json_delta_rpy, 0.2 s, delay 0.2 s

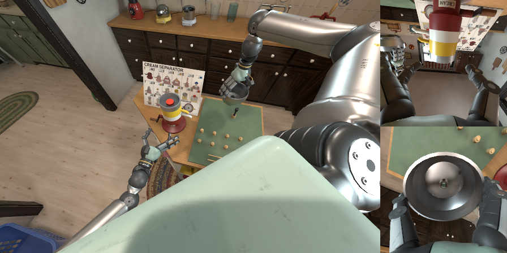R 480 -523 246, 0 -1 -100, 15 99 -1, 126, tips 0 -82 141, 23 78 144, 0 82 142, -23 79 143. L 475 -51 169, 73 -68 0, 68 73 -1, 93, tips 0 56 145, 23 -102 129, 0 -54 146, -23 -103 129. Base. Head -29 57. Camera 115 -36 740, 47 -26 -84, -48 -88 0

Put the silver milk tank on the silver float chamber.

{"right": {"position": {"x": 15.5, "y": 43.4, "z": 16.5}}}
